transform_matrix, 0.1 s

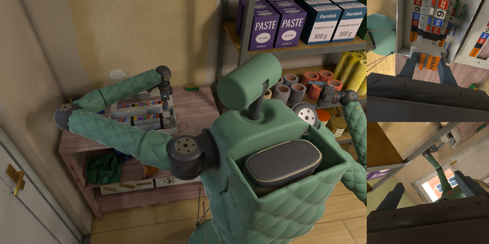R 282 -517 272, 50 86 5, -31 23 -92, 110. L 630 139 152, 0 0 -100, 97 -24 0, 44. Base. Camera -461 454 1139, 66 -26 -71, -38 -92 -2
right matrix: 0.810 -0.306 0.501 0.282 -0.446 0.232 0.864 -0.517 -0.381 -0.923 0.052 0.272; gripper: 0.110
left matrix: 0.237 0.971 -0.003 0.630 0.971 -0.237 0.003 0.139 0.002 -0.003 -1.000 0.152; gripper: 0.044
base: 0.000 0.000 0.000

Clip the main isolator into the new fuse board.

right matrix: 0.810 -0.306 0.501 0.282 -0.447 0.231 0.864 -0.517 -0.381 -0.923 0.050 0.272
left matrix: 0.237 0.971 0.000 0.630 0.971 -0.237 -0.004 0.139 -0.004 0.001 -1.000 0.145; gripper: 0.032
